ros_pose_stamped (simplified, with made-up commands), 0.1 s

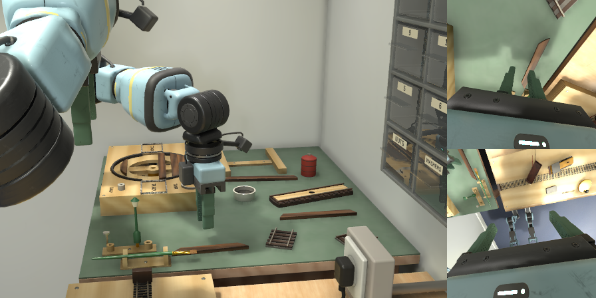R 422 -95 1118, 0 0 -100, 0 -100 0, 110. L 608 143 856, 0 1 -100, 14 -99 -1, 27. Base. Camera 479 -835 1316, 16 94 -31, 99 -17 0
right_pose: {position: {x: 0.4216, y: -0.0949, z: 1.1179}, orientation: {x: 1.000, y: 0.000, z: 0.000, w: 0.000}}
right_gripper: {position: 0.1100}
left_pose: {position: {x: 0.6081, y: 0.1434, z: 0.8558}, orientation: {x: -0.998, y: -0.069, z: -0.002, w: 0.006}}
left_gripper: {position: 0.0272}
base: {forward: 0.0000, left: 0.0000, turn_left: 0.000}

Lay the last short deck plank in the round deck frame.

right_pose: {position: {x: 0.4216, y: -0.0947, z: 1.1186}, orientation: {x: 1.000, y: 0.000, z: 0.000, w: 0.000}}
left_pose: {position: {x: 0.6123, y: 0.1234, z: 0.8446}, orientation: {x: -1.000, y: -0.027, z: -0.002, w: 0.004}}
base: {forward: -0.0001, left: 0.0000, turn_left: 0.000}
